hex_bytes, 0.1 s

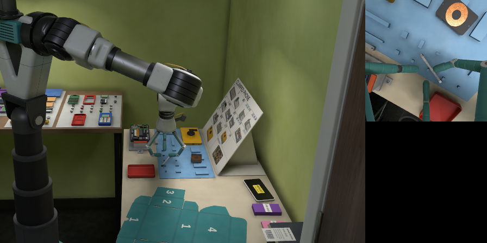R -36 865 1631, -1 99 15, 8 15 -99, 34, tips 0 -24 167, 20 12 168, -20 12 168. Base. Camera 1677, 2 39 92, 100 -4 0

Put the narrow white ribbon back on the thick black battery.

8108188028388248E7CD5800800800800800800800800800800800800
